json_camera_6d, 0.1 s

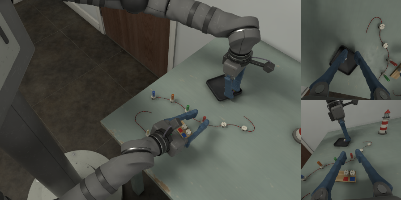R 152 62 823, 75 -33 58, 63 63 -45, 32. L 289 -34 919, 12 62 78, -68 62 -39, 24. Camera 1572, -2 -58 -82
{"right": {"position": [0.152, 0.062, 0.823], "rotation": [0.211, -0.702, -0.680, 0.632, 0.629, -0.453], "gripper": 0.032}, "left": {"position": [0.289, -0.034, 0.919], "rotation": [0.728, 0.480, -0.490, -0.676, 0.625, -0.391], "gripper": 0.024}}

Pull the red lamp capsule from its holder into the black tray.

{"right": {"position": [0.152, 0.061, 0.823], "rotation": [0.211, -0.702, -0.680, 0.632, 0.629, -0.453], "gripper": 0.032}, "left": {"position": [0.273, -0.043, 0.894], "rotation": [0.692, 0.372, -0.619, -0.688, 0.600, -0.408], "gripper": 0.024}}
